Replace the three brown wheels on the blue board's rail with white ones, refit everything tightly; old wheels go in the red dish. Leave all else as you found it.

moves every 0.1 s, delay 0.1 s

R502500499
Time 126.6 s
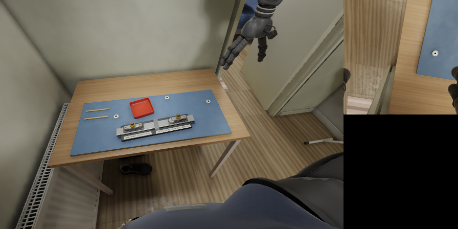C551 R581593400500600500404500473152t500408677i515590678m485590678e648469316

B499501503
B496502512
B492504525
B488506538
B484508549
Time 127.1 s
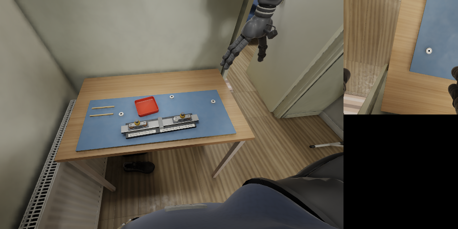C551 R580593399500600499404500473152t500408677i515590678m485590678e649468313

B481510559
B478511566
B476512573
B475512578
B474513579
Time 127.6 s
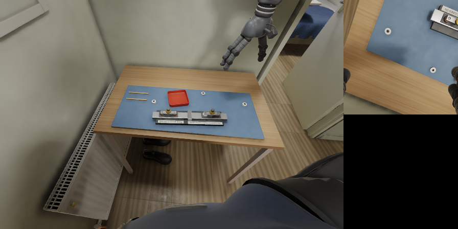C551 R581592400500600500404500473152t500408677i515590678m485590678e651468313

B474513578
B476513576
B477512573
B479511566
R502501499 B482510557
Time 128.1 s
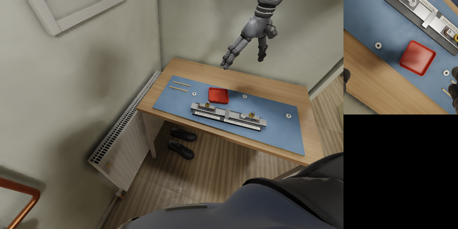C551 R581592400501600499404500473152t500408677i515590678m485590678e648468316

B486509547
B489507535
B493504523
B497502512
hold
